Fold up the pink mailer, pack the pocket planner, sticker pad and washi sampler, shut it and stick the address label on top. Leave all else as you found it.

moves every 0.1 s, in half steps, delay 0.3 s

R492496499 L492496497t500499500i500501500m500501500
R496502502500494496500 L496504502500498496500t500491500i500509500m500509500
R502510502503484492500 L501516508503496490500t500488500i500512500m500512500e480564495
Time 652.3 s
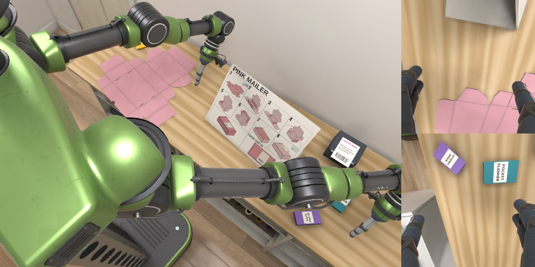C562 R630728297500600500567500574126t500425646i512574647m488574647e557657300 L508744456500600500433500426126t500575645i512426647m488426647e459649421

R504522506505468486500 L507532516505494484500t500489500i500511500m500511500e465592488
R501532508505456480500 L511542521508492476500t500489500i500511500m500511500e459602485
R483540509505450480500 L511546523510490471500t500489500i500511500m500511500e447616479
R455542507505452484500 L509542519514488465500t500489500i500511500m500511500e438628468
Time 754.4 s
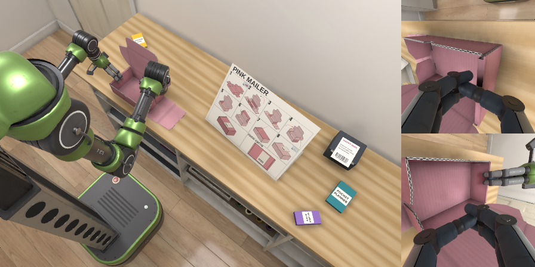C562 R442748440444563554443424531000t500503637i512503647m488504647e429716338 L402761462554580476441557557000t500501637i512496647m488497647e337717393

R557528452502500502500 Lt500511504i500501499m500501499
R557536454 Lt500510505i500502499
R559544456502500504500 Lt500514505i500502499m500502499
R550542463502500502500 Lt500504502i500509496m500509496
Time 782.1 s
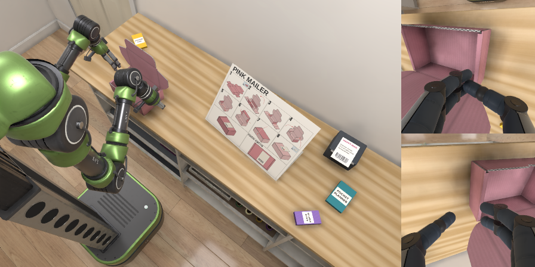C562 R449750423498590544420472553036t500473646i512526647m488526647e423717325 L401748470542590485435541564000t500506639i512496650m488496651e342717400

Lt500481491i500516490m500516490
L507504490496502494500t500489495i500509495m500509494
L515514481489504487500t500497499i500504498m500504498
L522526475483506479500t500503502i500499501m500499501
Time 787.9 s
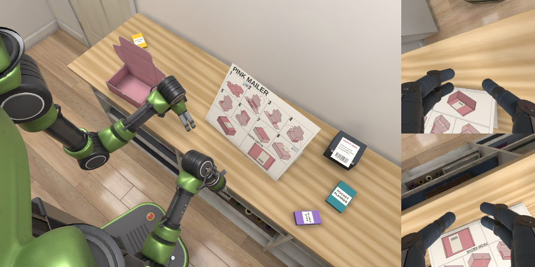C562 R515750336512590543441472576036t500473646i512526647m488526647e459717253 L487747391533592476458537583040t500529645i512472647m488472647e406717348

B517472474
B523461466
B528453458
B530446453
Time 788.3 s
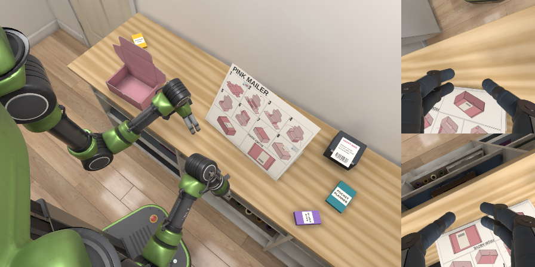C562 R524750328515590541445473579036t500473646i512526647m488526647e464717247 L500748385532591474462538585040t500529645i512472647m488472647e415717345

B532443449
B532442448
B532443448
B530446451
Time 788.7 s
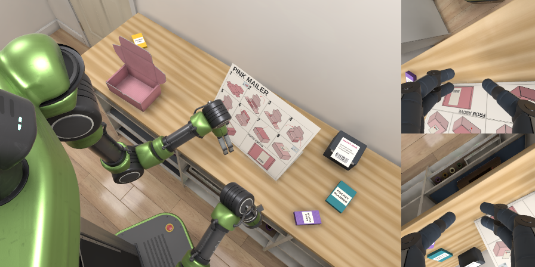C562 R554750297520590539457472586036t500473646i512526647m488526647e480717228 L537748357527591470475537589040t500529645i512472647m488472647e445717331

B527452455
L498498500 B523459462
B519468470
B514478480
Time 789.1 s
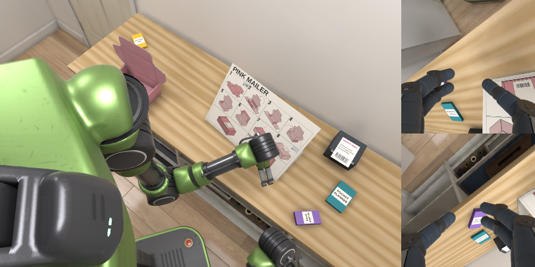C562 R575750264525590536469472591036t500473646i512526647m488526647e493717206 L567748326523592467487537592040t500529645i512472647m488472647e473717313

B507489490
hold
hold
hold
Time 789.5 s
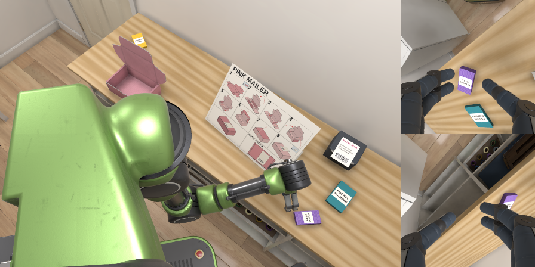C562 R582750251527590535474472592036t500473646i512526647m488526647e498717195 L577747313521592466492537593040t500529645i512472647m488472647e485717303

hold
hold
hold
hold
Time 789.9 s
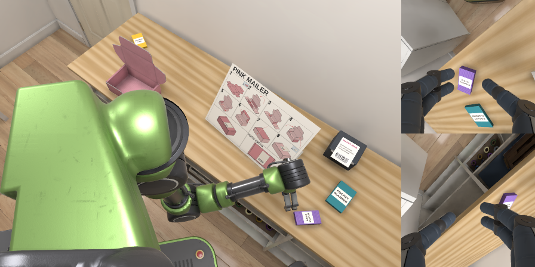C562 R581750253527590534474473592036t500473646i512526647m488526647e498717195 L576747315522591465492537592040t500529645i512472647m488472647e485717303

hold
hold
R498498504500488502500t500495500i500506500m500506500 L516504505502506498500t500506500i500494500m500494500
R500498506498476504500t500486500i500514500m500514500 L538510506504514498500t500514500i500486500m500486500
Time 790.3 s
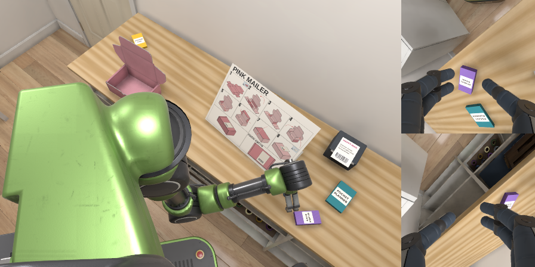C562 R582750252527590535474472592036t500473646i512526647m488526647e499717195 L577747314521591465492537593040t500529645i512472647m488472647e485717303

R501496510498460506500t500479500i500521500m500521500 L563516512508522497500t500521500i500478500m500478500
R501496512496446506500t500475500i500526500m500526500 L579520515510530495500t500525500i500474500m500474500
R503492510494434504500t500474500i500526500m500526500 L595520518512534495500t500525500i500473499m500473499
R503490508492426501500t500479499i500521499m500521499 L605520521514538493500t500523500i500479500m500479500
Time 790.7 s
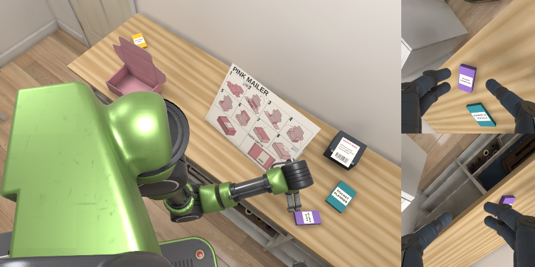C562 R582750254520591537462472588068t500457646i512541647m488541647e499717196 L583749316520592466499535594073t500546646i512456647m488456647e489717304

R508488503490424499500i500513499m500513499 L615520521516542493500
R514486497488422497500 L619518524518546493500t500510499i500490499m500491499
R519486491486424493500 L625514522521548491500
R525484486487424489500 L627508522523550491500t500502500
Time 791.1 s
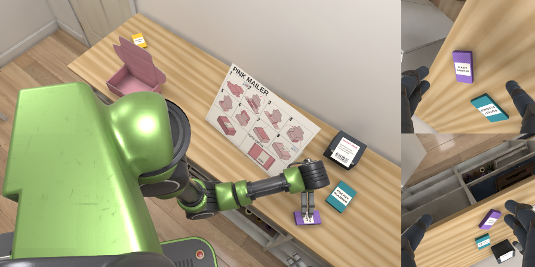C562 R582748255504593538431475568116t500433646i512566647m488566647e501717197 L600753319515594469521527594124t500572646i512431647m488430647e502714306

R531484480485426485500 L625502522525550492500i500499500
R536482476483428481500 L621496520525548492500m500499500
R540482474481432479500 L611492519523546491500
R542482475481438479500 L601490517523542491500
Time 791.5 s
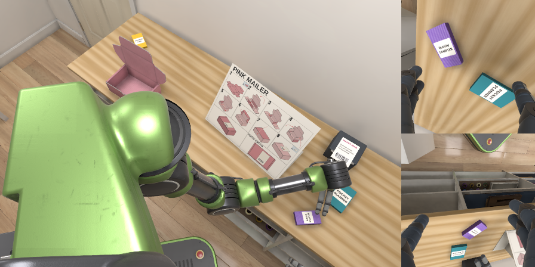C562 R586746253494595530408484535118t500432645i512567647m488567647e504717198 L620755323511597477546515587126t500575645i512426646m488427646e518708308

R539484478483450481500 L585488514520536493500
R533486482487460483500 L569488510516530493500
R521490487491474487500 L546490507510520495500
hold
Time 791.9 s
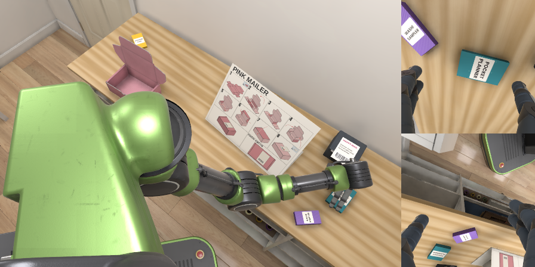C562 R593744249497598518400496504118t500432645i512567647m488567647e506717199 L636754326510598486565504575126t500575646i512426646m488426646e532700309

hold
hold
hold
hold
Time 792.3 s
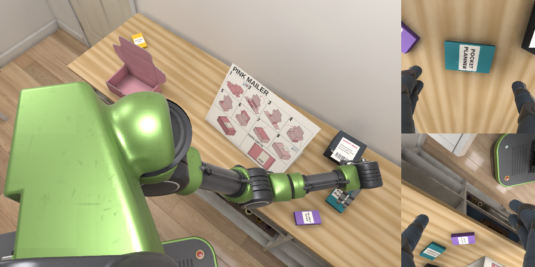C562 R595743248499599515400500495118t500432645i512567647m488567647e506717199 L641753326511599488570501571126t500575646i512426646m488426646e536696309

L500530498502500500500
L500562496
L500596496
L498612498
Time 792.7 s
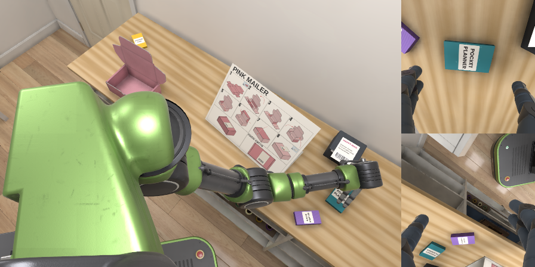C562 R595743248499599515400500495118t500432645i512567647m488567647e506717199 L641755326511599489570500571126t500575646i512426646m488426646e536696309

L496606498
L496584498
L496550498
L496524498
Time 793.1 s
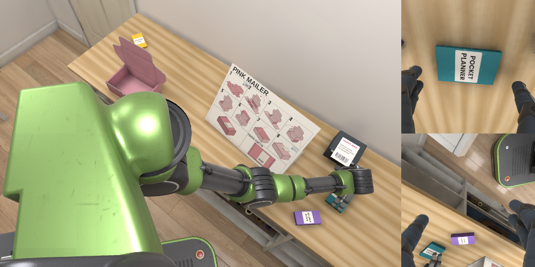C562 R595743248499599515400500495118t500432645i512567647m488567647e506717199 L641770326511599489570500571126t500575646i512426646m488426646e539693309

hold
hold
hold
hold
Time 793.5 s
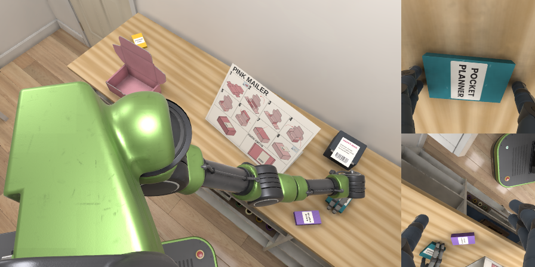C562 R595743248499599515400500495118t500432645i512567647m488567647e506717199 L641777326511599489570500571126t500575646i512426646m488426646e542691310

Lt500492500i500509500m500509500
Lt500488500i500512500m500513500
Lt500489500i500513501m500512500
Lt500492500m500501500
Lt500497502i500504502m500503502
L498500502t500492503i500508503m500510503
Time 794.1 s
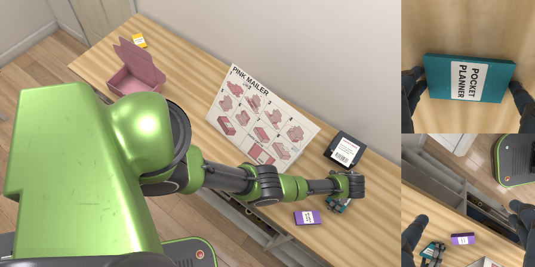C562 R595743248499599515400500495118t500432645i512567647m488567647e506717199 L641777326511599489570500571115t500566646i512432646m488436647e542691310

Lt500488503i500512503m500516503
Li500513503
Lt500487502i500514503m500516502
hold
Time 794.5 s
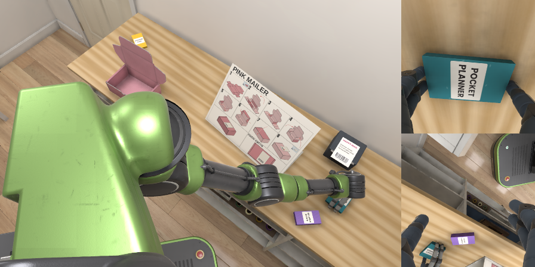C562 R595743247499599515400500495118t500432645i512567647m488567647e506717199 L641776326511599489570501571111t500563647i512434647m488435647e542691310

hold
Lm500516502
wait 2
L498496500
L498484500
L498466500
L498444500
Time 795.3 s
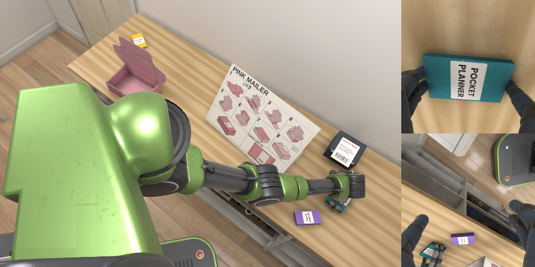C562 R595743247499599515400500495118t500432645i512567647m488567647e506717199 L641776326510599489570501571110t500563647i512435647m488436647e542691310

L496428498t500486502i500510502
L496422498
L496436498
L498458500
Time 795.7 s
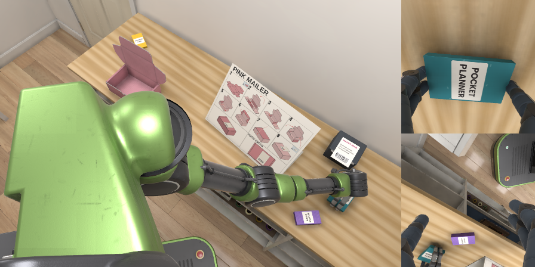C562 R595743248499599515400500495118t500432645i512567647m488567647e506717199 L641768326511599489570500571110t500563647i512436647m488436647e539694309

hold
hold
L498496500
hold
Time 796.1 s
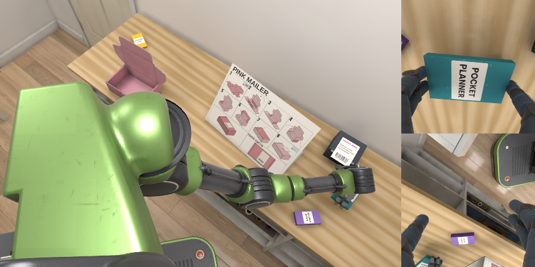C562 R595743248499599515400500495118t500432645i512567647m488567647e506717199 L641762326511599489570500571110t500563647i512436647m488436647e537696309

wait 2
R501502510 L486476501500496502500
R507506520 L472452504500490504500
R510508529 L449422507500482504500
R512508535500502500500 L429400507500478504500
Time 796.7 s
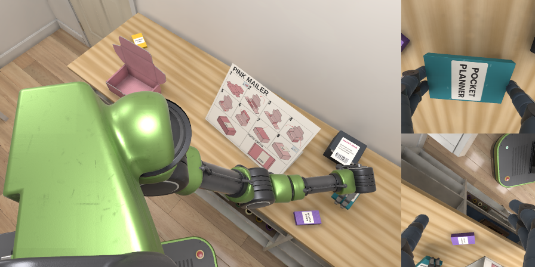C562 R595743248499599515400500495118t500432645i512567647m488567647e507717199 L641761326511599489570500571110t500563647i512436647m488436647e537696309

R513510543 L407382510500474502500
R515512551502502500500 L393370515502470498500
R516514557 L386364525506466494500
R516514561 L382362532511462491500
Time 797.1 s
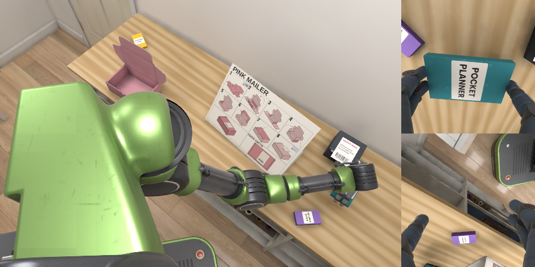C562 R597745252499599515400500496118t500432645i512567647m488567647e510716201 L634750327510599490564501577110t500563647i512436647m488436647e529701308

R516514565500500502500 L377366536513456487500
R515514571 L373372538513452485500i500509501m500516502
R515514575 L363380537513448483500
R513514577 L355390535511446481500
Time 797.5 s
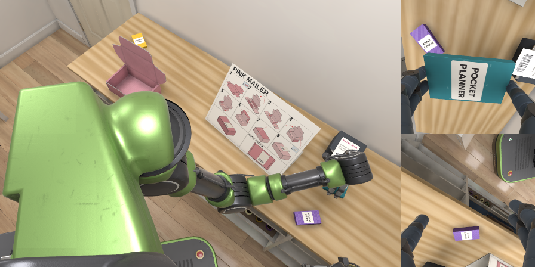C562 R600747263499599516400499496118t500432645i512567647m488567647e515715206 L614726332517599498545494589110t500563647i512436647m488436647e518708307

R509514577 L344404532507442480500
R507512579 L336422528505438478500
R505510578 L330454523501438480500
R503508578 L333494517501440484500
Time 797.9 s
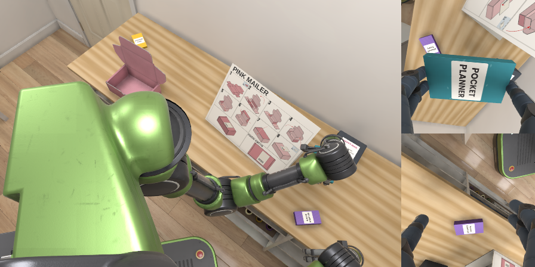C562 R603750273498599515400498496118t500432645i512567647m488567647e520712213 L595710338525596508521486597110t500563647i512436647m488437647e508712306

R499506574500500498500 L353550507495446492500
R498506570 L378600494488454499500
R496504568 L401636486484460505500
R496504564 L413652476480464507500
